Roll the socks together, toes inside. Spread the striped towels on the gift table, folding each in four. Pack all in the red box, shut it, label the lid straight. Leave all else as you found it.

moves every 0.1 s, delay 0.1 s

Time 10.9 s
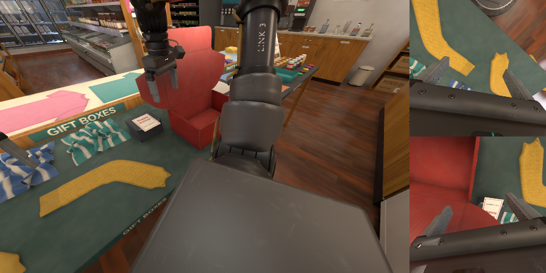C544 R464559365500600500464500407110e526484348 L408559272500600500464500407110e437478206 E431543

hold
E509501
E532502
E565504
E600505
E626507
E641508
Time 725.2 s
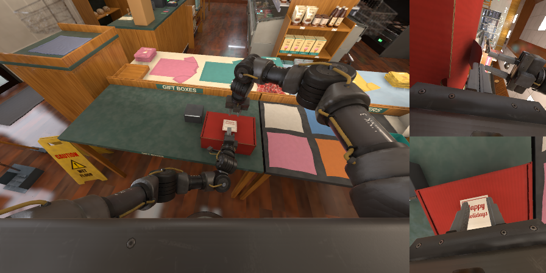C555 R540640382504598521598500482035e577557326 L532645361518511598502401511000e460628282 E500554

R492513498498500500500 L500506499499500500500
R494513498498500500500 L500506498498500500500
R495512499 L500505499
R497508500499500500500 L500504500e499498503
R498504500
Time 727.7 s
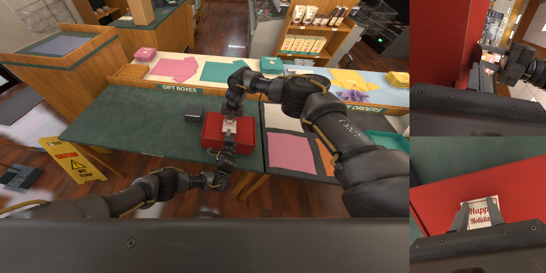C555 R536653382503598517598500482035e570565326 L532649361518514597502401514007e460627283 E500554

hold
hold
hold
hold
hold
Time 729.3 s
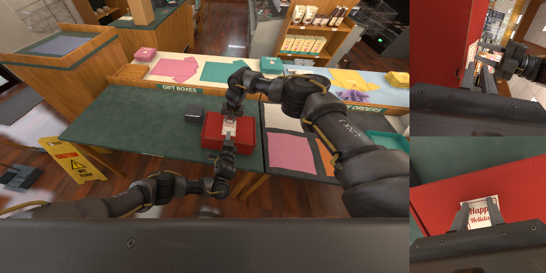C555 R536653382503598517598500482035e570565326 L530647353518515597502401515014e458630280 E500554

L497495495e497505494
hold
hold
L500500499
hold
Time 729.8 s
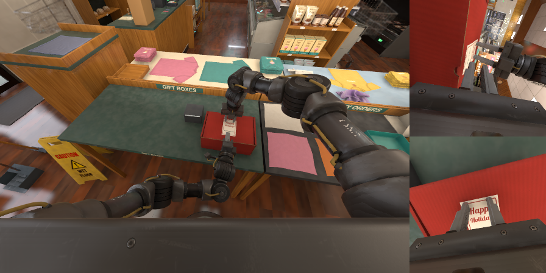C555 R536653382503598517598500482035e570565326 L529646352518516597503401515014e456632278 E500554

hold
L493497500499500500540e493503497
R500502500 L485493499499501500540e484507494
R500503500 L475489499498501501540e474511490
L469486500498501501540e470513488
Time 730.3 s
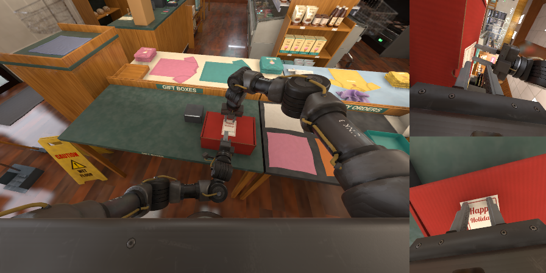C555 R535653382503598517598500482035e569565326 L525644351519517597503401517035e453633276 E500554

R500504500 L466484503498502500538e467511490
L466485505498502500500
L466486507497502501500
L466486508497502501500
L467487509497502501500
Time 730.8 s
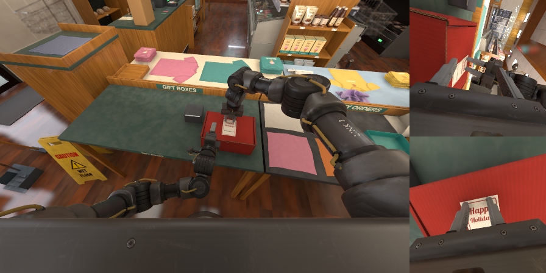C555 R536653382503598517598500482035e570565326 L509637353521522595505402521080e437637274 E500554

L467488509496502501500
L466487509496502501500e461489512
L466486509496502501500
L466487508496502501500
L467487508495502501500
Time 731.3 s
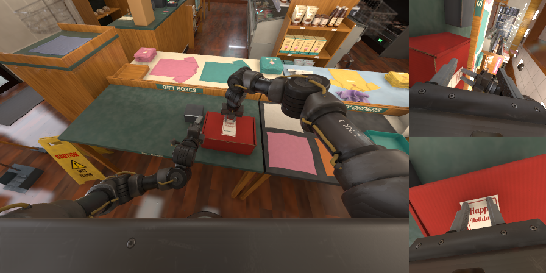C555 R536653382503598517598500482035e570565326 L494631356524528593507404527080e419633279 E500554

L466487509495502501500
L467487510495503501500
L467487509494503502500
L467487509494502502500
L473489507496502501500e456466507
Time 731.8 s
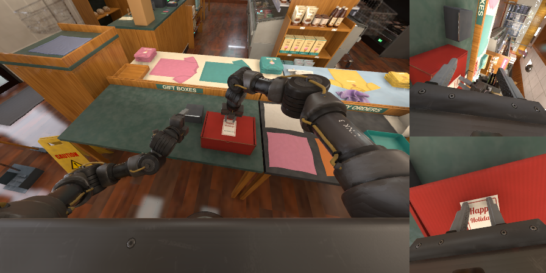C555 R536653382503598517598500482035e570565326 L475623361527537589511407535080e396622284 E500554

L481493504497501501500
L491497502
hold
hold
hold
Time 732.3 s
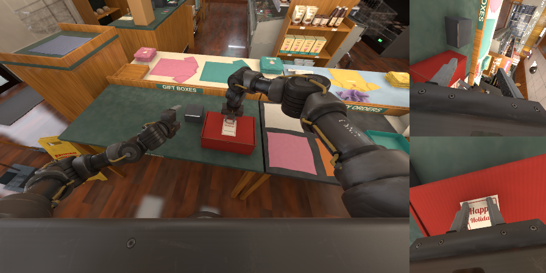C555 R536653382503598517598500482035e570565326 L469620362527540587512408538080e383612286 E500554

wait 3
L501501502
hold
hold
L500500500
hold
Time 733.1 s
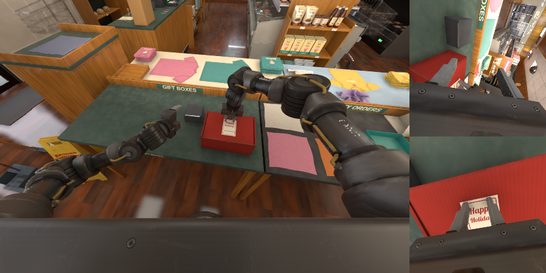C555 R536653382503598517598500482035e570565326 L469621363527540587512409538080e383612286 E500554

R500502500
R500499499
R500497497
R499494495
R498494493
